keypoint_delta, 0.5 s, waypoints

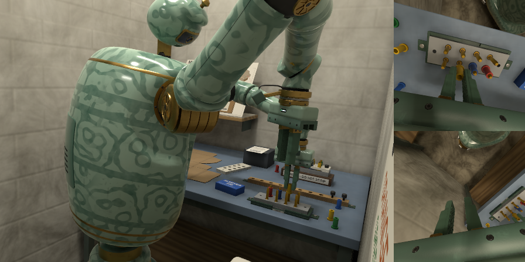R 214 173 681, -1 100 0, -39 0 92, 19. L 318 326 934, 0 100 0, -86 0 51, 13. Base. Camera 1203, 1 18 98, 100 -7 0

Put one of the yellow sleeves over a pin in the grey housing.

R500500500 L501526500485499507511499492 B500500500
